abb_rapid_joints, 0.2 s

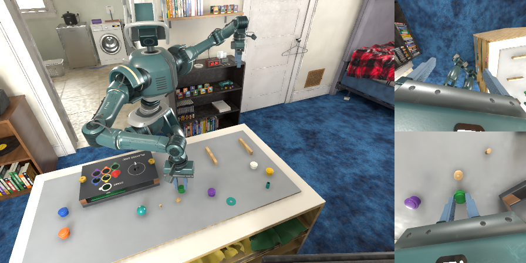R joints 68 65 -72 90 -99 87 86, 474 -397 901, 0 1 -100, -88 -47 -1, 25. L joints 128 69 -97 106 112 -113 71, 370 347 1172, 0 0 -100, 50 -86 0, 110. Torso joints 400. Base. Camera 841 -830 1573, -44 68 -58, 85 53 -2
T_ROB_R: MoveAbsJ [68.1,64.7,-72.3,89.8,-99.0,87.3,85.6], vmax, fine, tool0;
T_ROB_R: g_MoveTo 24.8;
T_ROB_L: MoveAbsJ [128.3,69.2,-96.9,106.2,112.3,-113.4,71.1], vmax, fine, tool0;
T_ROB_L: g_MoveTo 110.0;
Set_torso [399.7];
Set_base [0.0,0.0,0.0];

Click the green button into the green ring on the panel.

T_ROB_R: MoveAbsJ [68.1,64.7,-72.3,89.8,-99.0,87.3,85.7], vmax, fine, tool0;
T_ROB_R: g_MoveTo 0.1;
